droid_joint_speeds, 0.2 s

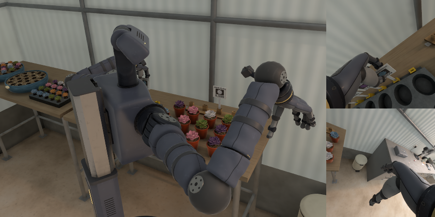R joints 62 101 -19 113 101 -92 20, 364 -450 389, 0 0 -100, 100 0 0, 96, tips 15 -12 123, 21 106 124, 4 106 125, -13 107 122, -28 104 102. L joints 114 123 -102 123 64 -69 32, 332 569 161, 5 1 -100, -87 -50 -5, 15, tips 15 -32 124, 24 -62 125, 7 -62 126, -10 -41 60, -22 -40 55. Torso joints 650. Base. Camera -246 -939 875, 36 79 -49, 89 -44 -6

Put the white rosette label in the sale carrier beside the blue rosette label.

[0.00, 0.00, -0.01, 0.00, 0.00, 0.00, 0.00, 0.00, 0.000, 0.000, 0.000, 0.000, 0.000, 0.000, 0.000, 0.000, 0.000, 0.000, 0.000, 0.000, 0.000, 0.000, 0.000, -0.01, -0.03, 0.13, 0.00, 0.08, -0.10, -0.01, 0.83, 0.000, 0.000, 0.000, 0.000, 0.000, 0.000, 0.000, 0.000, 0.000, 0.000, 0.000, 0.000, -0.005, -0.005, 0.000, 0.000, 0.000, 0.000, 0.00]
